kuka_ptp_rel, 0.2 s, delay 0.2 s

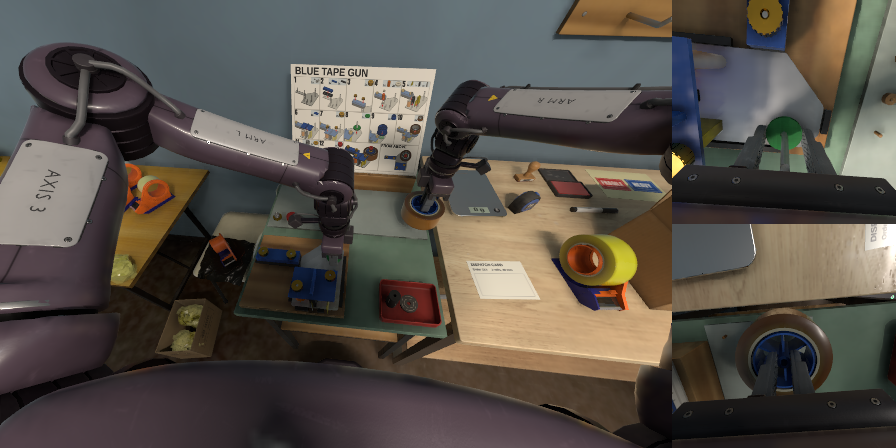R joints 114 25 -129 77 -66 27 50, 584 -202 963, 0 0 -100, -100 0 0, 15. L joints 109 15 -121 104 -61 11 87, 432 41 904, 0 0 -100, 100 0 0, 43. Torso joints 734. Base. Head 6 53. Camera 132 6 1437, 60 6 -80, 10 -100 0

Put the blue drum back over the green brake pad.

R: PTP_REL {A1 -0.02, A2 -0.04, A3 -0.01, A4 -0.06, A5 0.00, A6 0.03, A7 -0.02}
R: GRIP(8.6)
L: PTP_REL {A1 -0.03, A2 -0.03, A3 -0.04, A4 -0.12, A5 -0.01, A6 0.10, A7 -0.11}
L: GRIP(56.5)
